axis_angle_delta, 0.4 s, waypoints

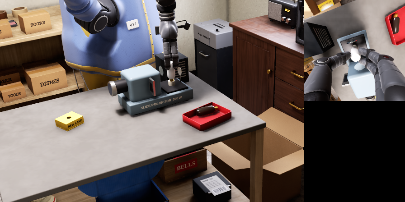R 629 -333 151, 1 0 -100, 71 -71 1, 19, tips 0 -21 176, 15 20 177, -15 22 178. Camera 1771 -1643 824, -63 65 -43, 74 66 -8

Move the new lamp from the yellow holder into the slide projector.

position: -0.2 0.0 -0.8; rotation: 0.77 -0.62 0.13 0.1; gripper: 0.4; thumb: 0.0 2.2 -0.9; index: 0.0 -1.6 -0.6; middle: 0.0 -1.9 -0.7
